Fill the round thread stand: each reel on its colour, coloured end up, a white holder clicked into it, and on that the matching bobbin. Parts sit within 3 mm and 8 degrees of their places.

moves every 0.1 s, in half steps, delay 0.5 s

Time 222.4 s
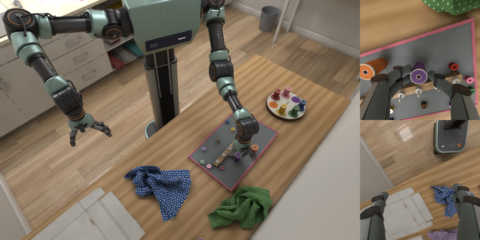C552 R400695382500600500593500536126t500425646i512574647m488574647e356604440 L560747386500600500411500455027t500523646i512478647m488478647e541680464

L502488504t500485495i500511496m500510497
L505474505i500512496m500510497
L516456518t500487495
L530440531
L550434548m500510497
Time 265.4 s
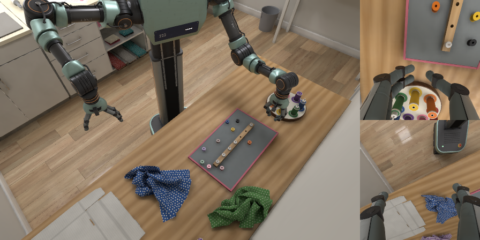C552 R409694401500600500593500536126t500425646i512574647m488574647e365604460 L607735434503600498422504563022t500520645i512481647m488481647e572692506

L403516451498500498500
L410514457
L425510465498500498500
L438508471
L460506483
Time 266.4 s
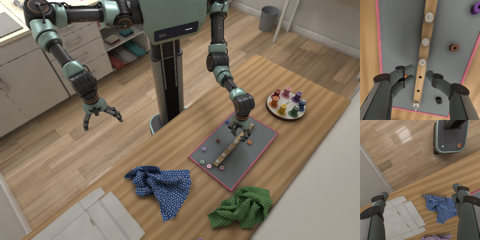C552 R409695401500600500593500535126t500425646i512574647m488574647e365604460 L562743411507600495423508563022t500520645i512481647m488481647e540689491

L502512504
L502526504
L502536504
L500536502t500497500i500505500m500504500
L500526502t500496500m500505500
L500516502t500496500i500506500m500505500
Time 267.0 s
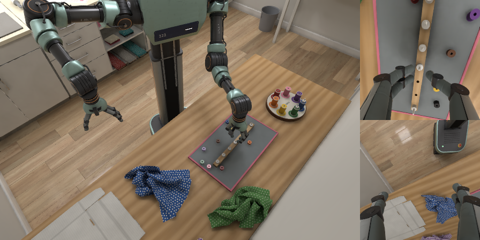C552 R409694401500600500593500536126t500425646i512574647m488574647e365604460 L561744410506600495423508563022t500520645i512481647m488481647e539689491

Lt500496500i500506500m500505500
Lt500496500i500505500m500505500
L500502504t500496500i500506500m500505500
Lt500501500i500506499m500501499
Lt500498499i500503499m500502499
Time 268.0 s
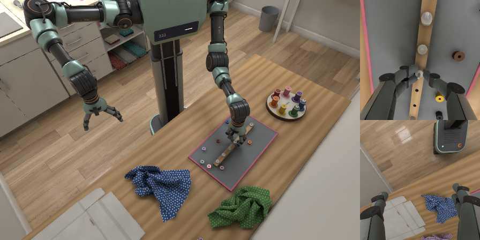C552 R409694401500600500593500536126t500425646i512574647m488574647e365604460 L561752410507600495423509563010t500515646i512489647m488488647e540689491

L500492504m500508497
L500484504
L500474504
L503456506t500493497i500506498
L509442511
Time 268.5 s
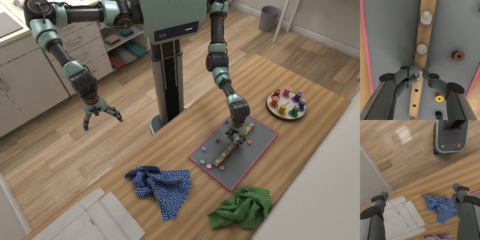C552 R409695401500600500593500535126t500425646i512574647m488574647e365604460 L561752410506600495423508563006t500513645i512490646m488489647e540689491

L527448527
L548466547
L568482564
L579486573
L584488578
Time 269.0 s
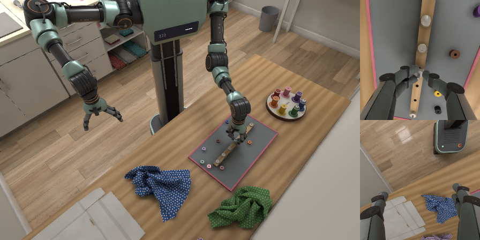C552 R409694401500600500593500536126t500425646i512574647m488574647e365604460 L561745410506600495423508563007t500513645i512490646m488489647e539689491

L584488578
L582488577i500505498m500507497
L584488578
L582488577
L582488579
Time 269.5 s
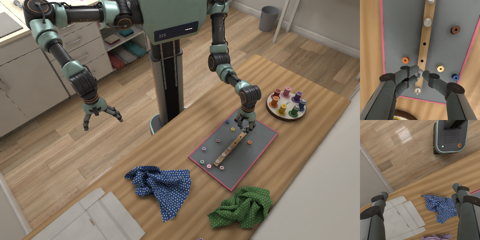C552 R409694401500600500593500536126t500425646i512574647m488574647e365604460 L576738424506600495423508563007t500513645i512490646m488489646e549697503

L584488580
L584488578
L586488578
L584488578
L584488580
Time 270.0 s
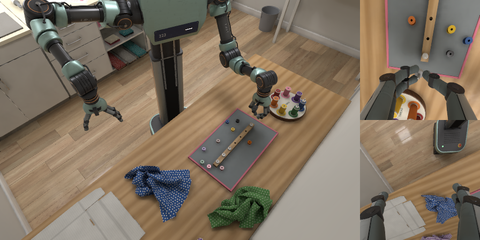C552 R409694401500600500593500535126t500425646i512574647m488574647e365604460 L597735444506600495423508563007t500513645i512490646m488489646e568700520

L584486580
L584486578
L582488579
L578488575
L573488572
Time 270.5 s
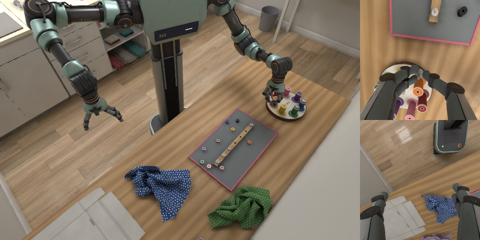C552 R409694401500600500593500535126t500425646i512574647m488574647e365604460 L621732466506600495423508563007t500513645i512490646m488489646e591690542

L564488561
L550492546
L534494532
L519496522
L507496511
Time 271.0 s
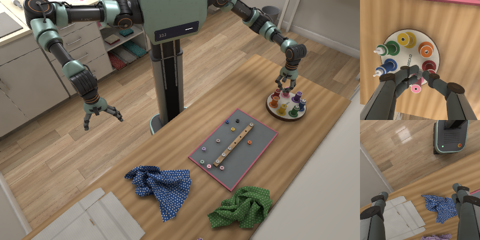C552 R409694401500600500593500536126t500425646i512574647m488574647e365604460 L641729485506600495423508563007t500513645i512490646m488489646e608668562

hold
hold
hold
hold
L496498502
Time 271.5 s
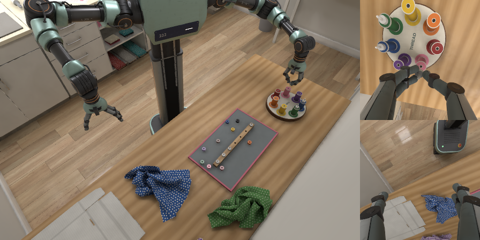C552 R409694401500600500593500535126t500425646i512574647m488574647e365604460 L650728493506600495423508563007t500513645i512490646m488489646e612657566

L494498503
L496498502
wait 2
L498510502
L498524502
L498532502
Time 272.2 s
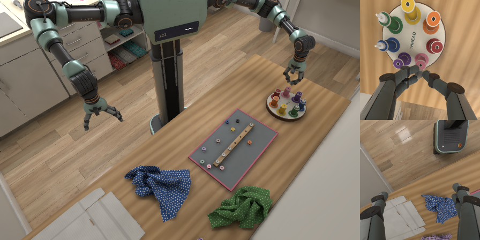C552 R409694401500600500593500536126t500425646i512574647m488574647e365604460 L649728493506600495423508563007t500513645i512490646m488489646e612657567

L500532502
L500526502500500500500
L498518502
L498508502
L498504502
hold
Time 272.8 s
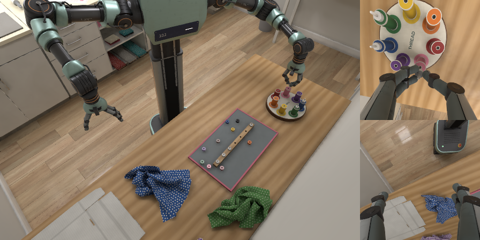C552 R409694401500600500593500535126t500425646i512574647m488574647e365604460 L649733493506600495423508563007t500513645i512490646m488489646e609663565

hold
L500512502t500489495i500506498m500508497
L498520502t500481491i500513495m500515494
L499524504t500474485i500519491m500521490
L500522504t500481490i500515494m500516493
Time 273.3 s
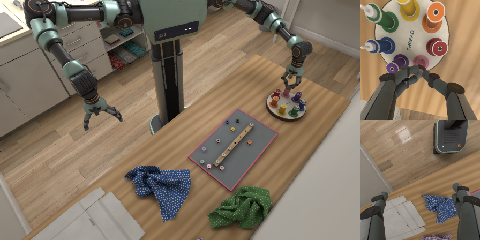C552 R409694401500600500593500535126t500425646i512574647m488574647e365604460 L649736492506600495423508563007t500513645i512490646m488489646e608666565

Lt500494498i500505498m500506498
Lt500503501i500499500m500499500
L500508504t500504501i500497500m500498500
L500500504502500504500t500505501i500497500m500497500
L502492504505500507500t500505501i500497500
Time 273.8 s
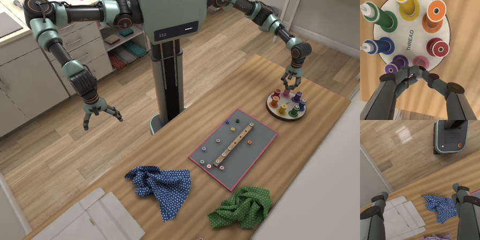C552 R408694402500600500593500536126t500425646i512574647m488574647e365603459 L649738493507600495423508563004t500511643i512490646m488489646e607668564

L502486502509500511500
L498484502507500509500t500500501
L496486502t500498501i500504500m500504500
L499490504
L499494504t500496500m500505500
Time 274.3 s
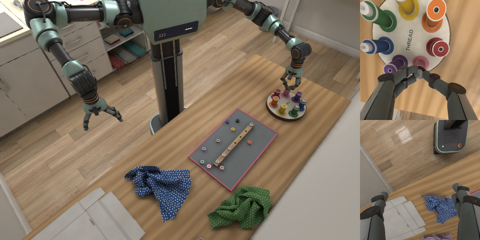C552 R409694401500600500593500535126t500425646i512574647m488574647e365603459 L649738493505600496423506563011t500515644i512488646m488486646e607669563

Lt500500501i500499500m500501500
L500500502t500493498i500505498m500505498
L500508500t500498500i500501500m500501500
L498514500t500493497i500505498m500505498
L498516502t500489494i500509496m500509496
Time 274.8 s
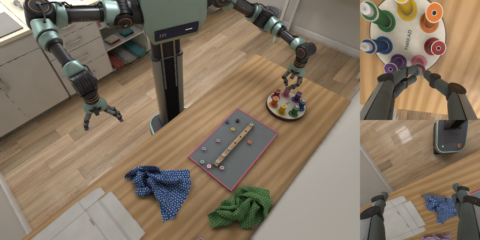C552 R409694401500600500593500535126t500425646i512574647m488574647e365604460 L649736493500600500422500563009t500515645i512489646m488488646e608669560

L499518504t500491496i500508497m500508497
L499516504t500491496i500509497m500509497
L497512504t500490495i500510496m500510496
L499504504t500494498i500506498m500506498
L499496504t500503501i500498500m500498500
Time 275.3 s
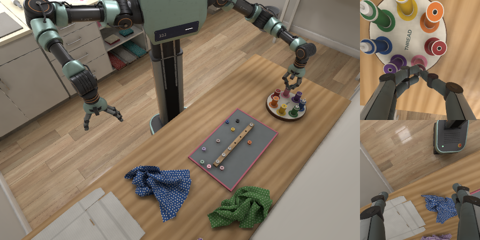C552 R409694401500600500593500535126t500425646i512574647m488574647e365604460 L649737492500600500422500563001t500509643i512491645m488491645e607670559

L499486504t500512503i500491501m500491501
L497478504t500514503i500490501m500490501
L499464504498500496500m500491501
L499458504495500493500t500505501
L499462504493500491500i500498500m500498500
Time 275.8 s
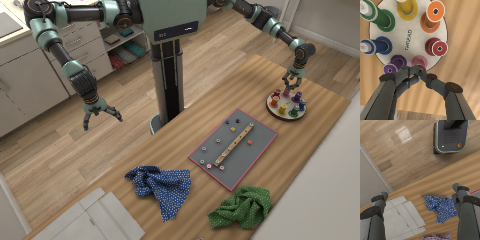C552 R409695401500600500593500535126t500425646i512574647m488574647e365604459 L649737492500600500422500563000t500507642i512491646m488491646e607670560

L498476502493500493500
L498488500496500497500
hold
hold
hold
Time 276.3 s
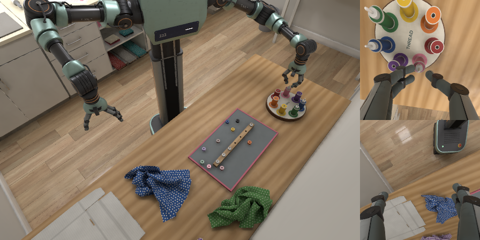C552 R409694401500600500593500536126t500425646i512574647m488574647e365604460 L649730493504600498422504563022t500520645i512481647m488481647e611661565

hold
B502494501
B506484504
B512472507
L492494497500500498500 B517461509
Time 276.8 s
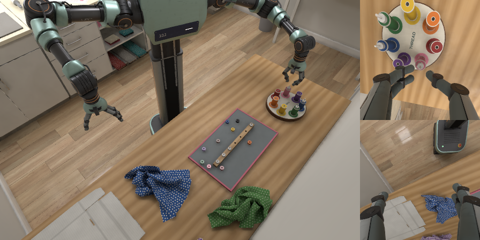C552 R409694401500600500593500535126t500425646i512574647m488574647e365604460 L649728493506600495423507563023t500521646i512481647m488481647e612657566

B521451511
B523443513
B526439514
B527438514
B526438514
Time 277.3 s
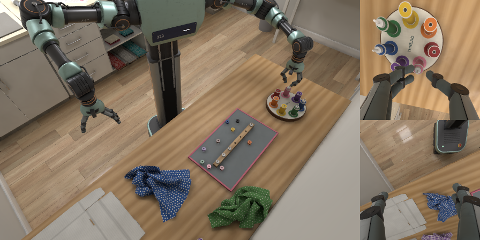C552 R404694394500600500593500537126t500425646i512574647m488574647e359604450 L643728489506600495422508562023t500521646i512481647m488481647e604657561

B525441514
B523445513
B520453511
B516461509
B512472507
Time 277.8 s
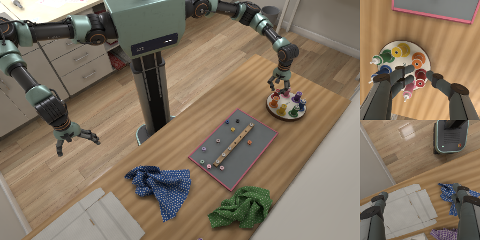C552 R387695366500600500591500541126t500425646i512574647m488574647e339603421 L620728473507600495419508558023t500521646i512481647m488481647e579656544

B506484504
hold
hold
hold
hold
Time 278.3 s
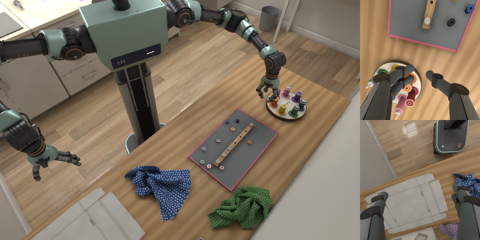C552 R375695345500600501589499545126t500425646i512574647m488574647e326604399 L604728460507600496417508555023t500521646i512481647m488481647e561656531

hold
hold
hold
hold
hold
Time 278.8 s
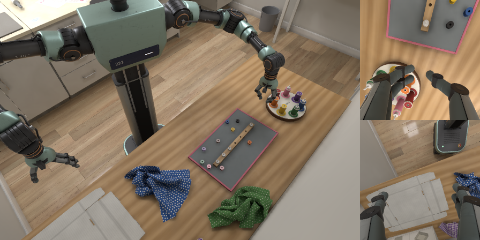C552 R375694345500600500589500545126t500425646i512574647m488574647e325604398 L605728461507600495416508554023t500521646i512481647m488481647e559656530

hold
L491500493
L479502480500502500500
L463506462
L447512446500502500500
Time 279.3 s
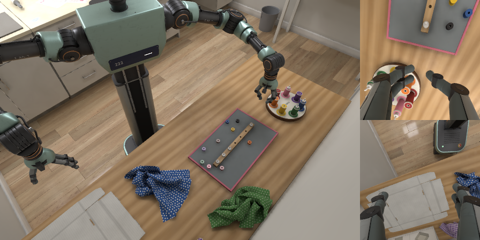C552 R375694344500600500589500545126t500425646i512574647m488574647e325604398 L604728461507600496416508554023t500521646i512481647m488481647e559656530

L435514429500504500500
L426516418
L423516415500504498500
L419518413500504500500
L421516417500504500500
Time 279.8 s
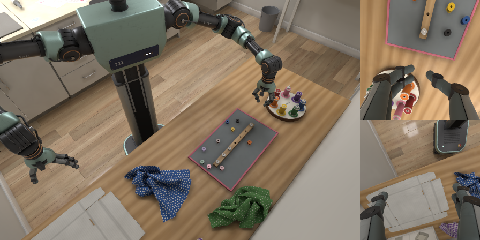C552 R375694344500600500589500545126t500425646i512574647m488574647e325604398 L596730451506600495417508556023t500521646i512481647m488481647e556667526

L421516415500504500500
L421518413
L421518415500504500500
L423518417500504500500
L425516416500504498500
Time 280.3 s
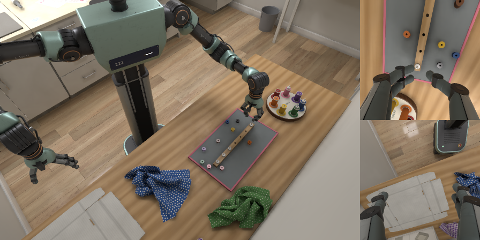C552 R375694344500600500589500545126t500425646i512574647m488574647e325604398 L576735429506600495419508559023t500521646i512481647m488481647e541691505

L426516420500504498500
L430516424
L440514437498502500500
L451510448498502500500
L468508466
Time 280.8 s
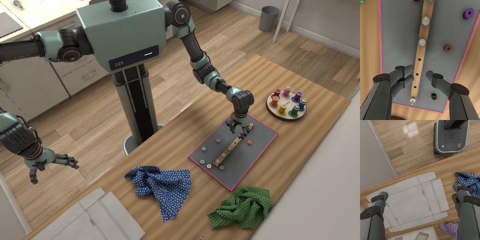C552 R375694344500600500589500545126t500425646i512574647m488574647e325604398 L556740406507600495421508561023t500521646i512481647m488481647e519701480

L481504478
hold
L498498500
hold
hold
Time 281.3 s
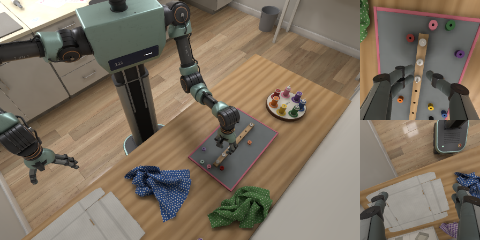C552 R375695344500600500589500545126t500425646i512574647m488574647e325604398 L544743392507600495422508563023t500521646i512481646m488481647e506699465

hold
hold
L502500504
L504500503
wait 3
L502512504
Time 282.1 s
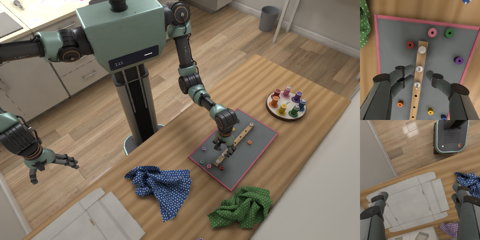C552 R375695344500600500589500545126t500425646i512574647m488574647e325604398 L543743391507600495422508563023t500521646i512481647m488481647e505699465

L503526506
L503536508
L501534506t500496500i500504500m500504500
L500526504t500495500i500505500m500505500
L500516502t500495500
Lt500495500i500505500m500505500
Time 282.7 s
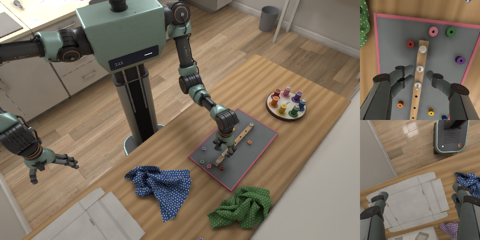C552 R375695344500600500589500545126t500425646i512574647m488574647e325604398 L544746391507600495422508563023t500521646i512481646m488481647e505699465

L500502502t500495500i500505500m500505500
Lt500495500i500505500m500505500
Lt500500499i500505500m500501500
Lt500495497i500503498m500504498
Lt500490496i500507497m500507497
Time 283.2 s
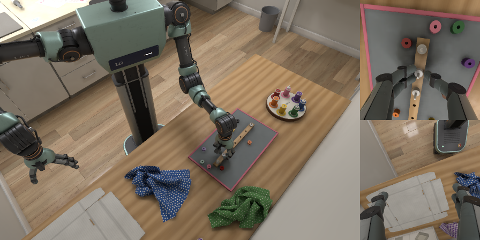C552 R375694344500600500589500545126t500425646i512574647m488574647e325604398 L544752392507600495422508563013t500515646i512486647m488486647e505700466

Lt500486495i500509496m500509496
L500498504t500489496i500508497m500508497
L500496504t500493497i500506498m500505498
L500494502m500506498
L500492502
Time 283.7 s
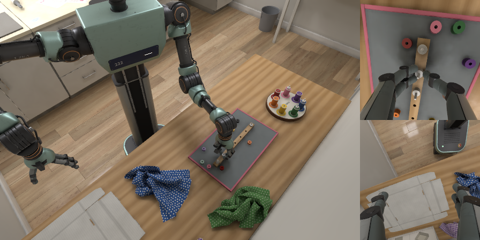C552 R375695344500600500589500545126t500425646i512574647m488574647e325604398 L544752392507600495422509563008t500513645i512488646m488488646e505700466

L500484502
L502472504
L505452505
L512440513
L532448532
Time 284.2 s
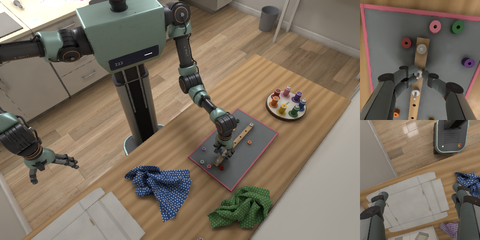C552 R375694344500600500589500545126t500425646i512574647m488574647e325604398 L544751392506600495422508563007t500512645i512488646m488488646e505700466

L555468554
L571482572
L583486583
L587488586
L587486584
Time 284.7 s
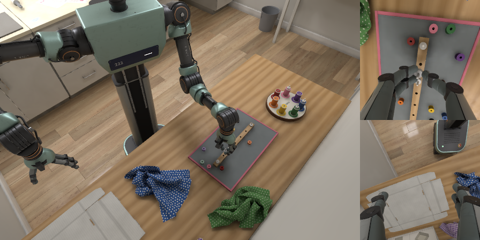C552 R375695344500600500589500545126t500425646i512574647m488574647e325604398 L547740394507600494422509563007t500512645i512488646m488488646e508700467

L585486584
L585488584
L585488584
L585486586
L585486584
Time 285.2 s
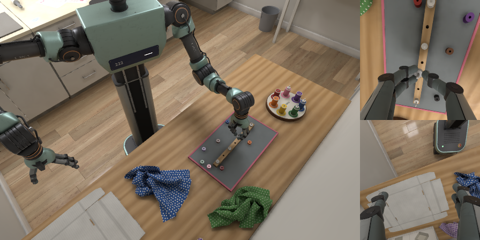C552 R375694344500600500589500545126t500425646i512574647m488574647e325604398 L567737414507600495423509563007t500512645i512488646m488488646e527698486

L585486584
L585486586
L583486585
L585486584
L585486584
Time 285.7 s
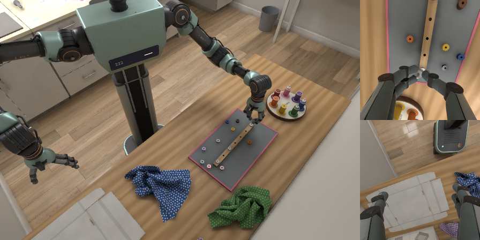C552 R375694344500600500589500545126t500425646i512574647m488574647e325604398 L588734435506600495422508563007t500512645i512488646m488488646e546686508

L580488581
L576488577
L565488567
L551490552
L535492538
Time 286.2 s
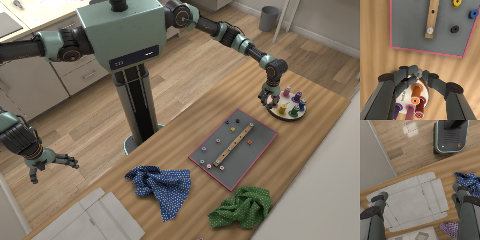C552 R375694344500600500589500545126t500425646i512574647m488574647e325604398 L610730457506600495422508563007t500512645i512488646m488488646e557667522

L519494524
L507496511
hold
hold
hold
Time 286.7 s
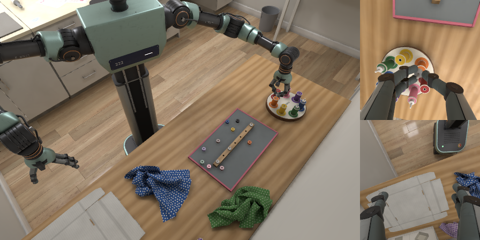C552 R375694344500600500589500545126t500425646i512574647m488574647e325604398 L627728473506600495422508563007t500512645i512488646m488488646e560659525

hold
L496498500
hold
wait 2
L496510502i500507497
L495524505
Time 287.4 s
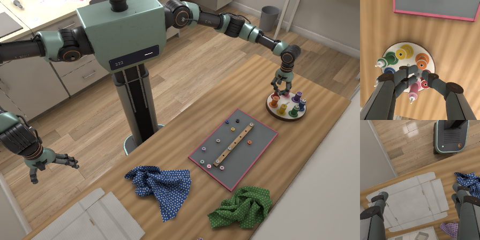C552 R375694344500600500589500545126t500425646i512574647m488574647e325604398 L627728474506600495422508563007t500512645i512488646m488488646e561659525

L495532505
L498530502
L498524502
L498518500
L498510502
hold
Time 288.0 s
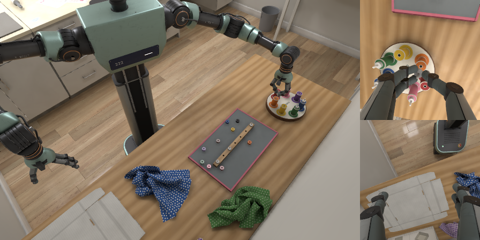C552 R375694344500600500589500545126t500425646i512574647m488574647e325604398 L626732474506600495422508563007t500512645i512488646m488488646e560661524

hold
hold
L498510500t500490496i500508497m500507497
L498520500t500482491i500515493m500514494
L498524502t500475486i500521490m500520491
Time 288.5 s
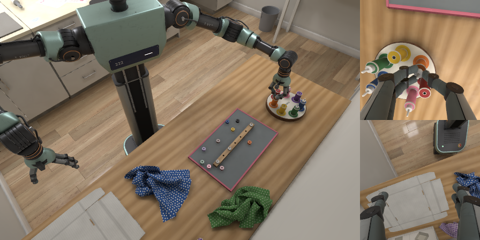C552 R375694344500600500589500545126t500425646i512574647m488574647e325604398 L626736474506600495422508563007t500512645i512488646m488488646e559664522

L498522502t500480490i500516493m500515494
Lt500494498i500505499m500505499
L500516502t500502501i500499501m500499501
L500510502t500503501i500497500m500498500
L500500502500500504500t500505501i500497500m500497500
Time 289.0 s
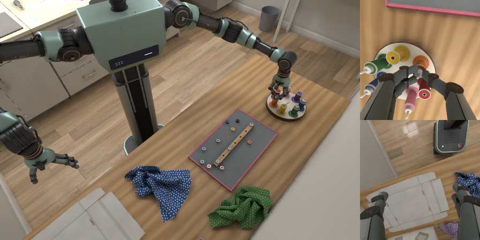C552 R375694344500600500589500545126t500425646i512574647m488574647e325604398 L626738474507600495422509563005t500511645i512489646m488489646e558666521

L500494502505500507500i500497500
L500488500510500513500t500504501i500498500m500498500
L500484500t500502500
L496486500t500497500i500504500m500504500
L497490504502500500500t500496500
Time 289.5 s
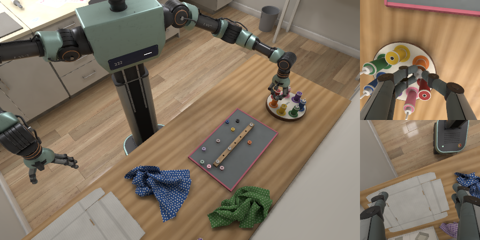C552 R375695344500600500589500545126t500425646i512574647m488574647e325603397 L626738474506600495423508563009t500513644i512486646m488487646e558666521

L498492502
Lt500498499
L500500500t500490496i500508497m500508497
L498508502t500497499i500503499m500503499
L498516502t500490496i500508497m500508497
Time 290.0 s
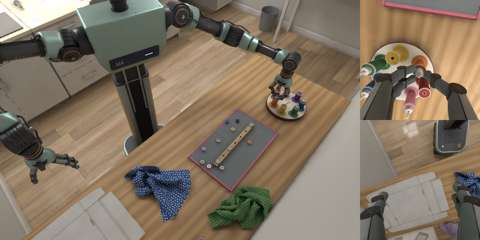C552 R375694344500600500589500545126t500425646i512574647m488574647e325604398 L627736474500600500422500563012t500515645i512486646m488486646e559667516

L496520502t500489495i500509496m500509496
L496520502
L496518502
L496516502t500491496
L496508502t500495498i500505498m500505498
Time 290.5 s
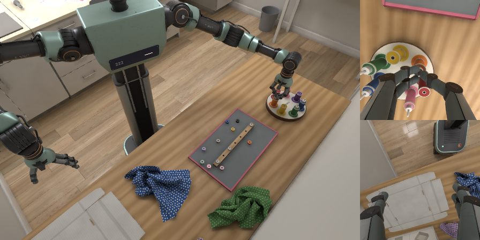C552 R375694344500600500589500545126t500425646i512574647m488574647e325604398 L627737474500600500422500563000t500508643i512491645m488491645e559667515

L496498502t500504501i500498500m500498500
L496486502t500512503i500492501m500491501
L496472500t500513503i500491501m500490501
L491456495i500492501
L480452486
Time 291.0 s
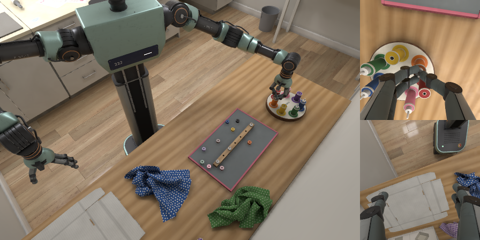C552 R374695344500600500589500545126t500425646i512574647m488574647e325603397 L627737474501600500422501563000t500507643i512491645m488491645e559668514

L460470467
L441494447498500498500
L425508429
L418512423
L416512420498500500500
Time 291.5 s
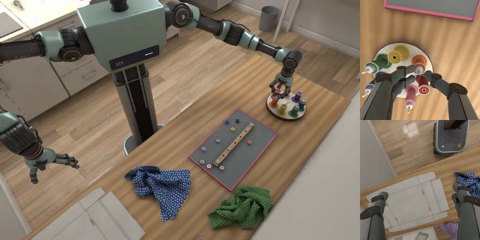C552 R375694344500600500589500545126t500425646i512574647m488574647e325604398 L626731473500600500422500563020t500519645i512482646m488482646e560664518

L416512420
L413512418498500498500
L413512418
L414512420498500498500
L416510420
